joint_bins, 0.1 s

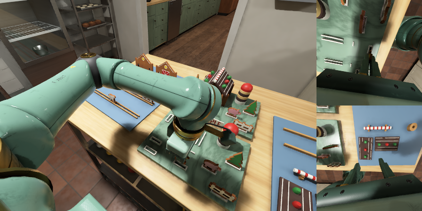R joints 113 51 -89 116 141 -118 90, 447 -215 179, 0 1 -100, 26 -96 0, 55. L joints 91 34 -84 128 125 -118 43, 373 108 78, 0 1 -100, -100 0 0, 5. Torso joints 264. Base. Head 34 43. Camera 166 46 464, 60 41 -68, 56 -83 0

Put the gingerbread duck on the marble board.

128 128 128 128 128 128 128 127 127 127 127 128 127 128 128 13 128 128 128 128 128 128
